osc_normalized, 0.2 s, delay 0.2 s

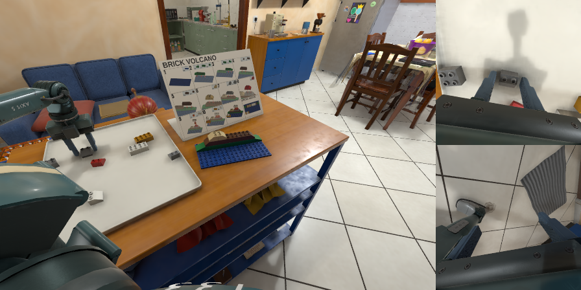R 6 -339 481, -43 0 -90, -69 -64 33, 110. L 286 690 884, -1 0 -100, 86 -51 -1, 46. Base. Head 30 39. Camera 104 43 1292, 67 39 -63, 50 -86 0

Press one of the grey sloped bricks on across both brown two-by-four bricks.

[0.000, 0.000, 0.000, 0.000, 0.000, 0.000, -1.00, 0.000, 0.000, 0.000, -0.001, 0.001, 0.007, 0.28, 0.000, 0.000, 0.000, 0.000, 0.000]
